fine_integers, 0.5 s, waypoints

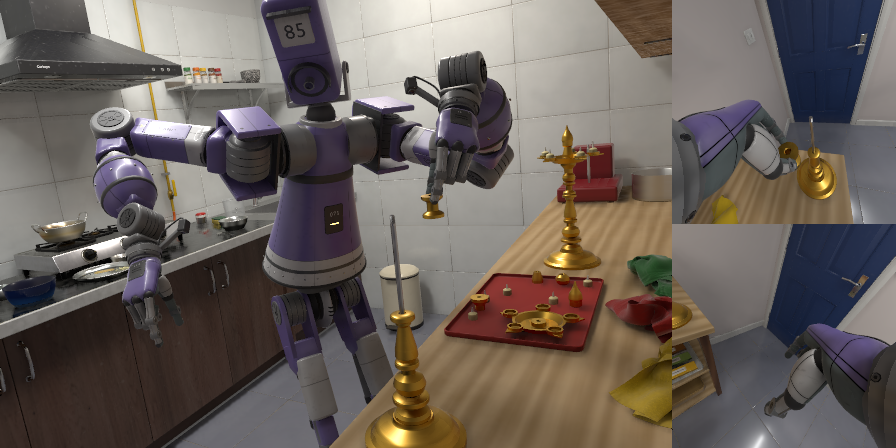R 202 -456 172, 15 21 -97, 82 -57 0, 52, tips 15 1 124, 15 93 125, 7 43 75, -10 40 66. L 531 -79 378, -17 -29 -94, -85 52 -1, 14, tips 16 -26 124, 16 -66 125, 7 -45 63, -11 -43 56. Base. Camera 1151 -591 505, -86 46 -19, 49 86 -12
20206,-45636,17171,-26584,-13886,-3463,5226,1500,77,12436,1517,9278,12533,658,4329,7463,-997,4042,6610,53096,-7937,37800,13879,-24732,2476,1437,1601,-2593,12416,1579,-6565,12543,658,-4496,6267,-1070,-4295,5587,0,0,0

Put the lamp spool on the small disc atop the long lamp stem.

20182,-45630,17159,-26577,-13885,-3469,5195,1493,132,12517,1489,9287,12547,659,4331,7474,-996,4042,6620,56423,-14355,41976,12921,-25168,2429,0,1988,-6111,11000,2194,-3058,10893,656,-4498,6259,-1022,-4257,5620,-8,9,1
